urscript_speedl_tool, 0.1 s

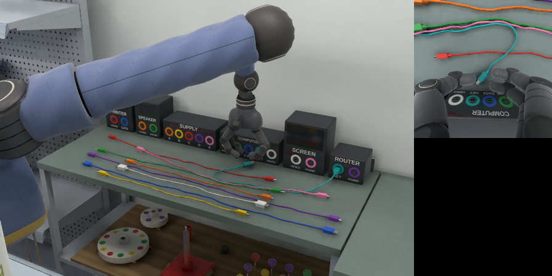R 110 776 1510, 0 100 1, -87 0 49, 27, tips 0 -25 158, 15 24 160, -15 24 160. Base. Camera 824, -1 42 91, 100 2 0

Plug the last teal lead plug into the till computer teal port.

speedl(in_tool([-0.012, -0.003, 0.004, -0.01, 0.00, 0.60]), a=5)
rq_move(209)
set_thumb([0.000, 0.000, 0.000])
set_index([0.000, 0.000, 0.000])
set_middle([0.000, 0.000, 0.000])
set_base([0.000, 0.000, 0.00])
